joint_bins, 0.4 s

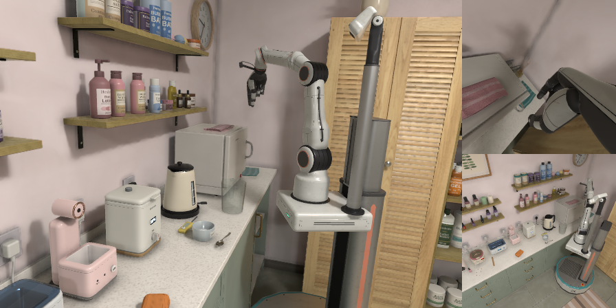R joints 68 3 78 -35 75 2, 259 -565 496, 1 -1 -100, 2 -100 1, 30, tips 21 31 176, 22 103 178, 9 62 105, -14 57 94, -31 55 85. Torso joints 534. Camera 562 1291 585, -10 -97 -21, -99 10 5

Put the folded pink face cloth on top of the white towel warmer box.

129 126 130 128 127 128 57 128 128 128 128 128 128 128 128 128 128 128 128 128 128 128 128
